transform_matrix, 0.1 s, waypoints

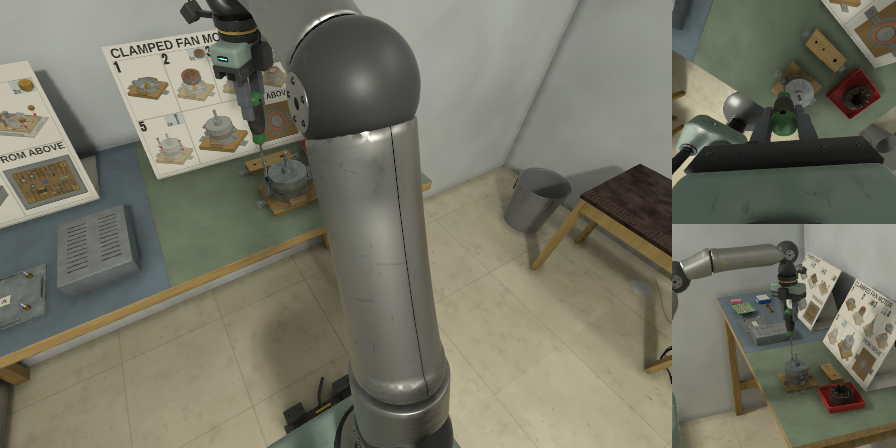R 570 -31 235, 0 1 -100, 67 -74 0, 31. Base. Camera 1 112 539, 59 -33 -74, -48 -87 0
matrix: 0.741 0.671 0.003 0.570 0.671 -0.741 0.007 -0.031 0.006 -0.003 -1.000 0.235; gripper: 0.031
base: 0.000 0.000 0.000

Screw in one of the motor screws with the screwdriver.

matrix: 0.802 0.597 0.005 0.570 0.597 -0.802 0.005 -0.031 0.007 -0.001 -1.000 0.233; gripper: 0.023
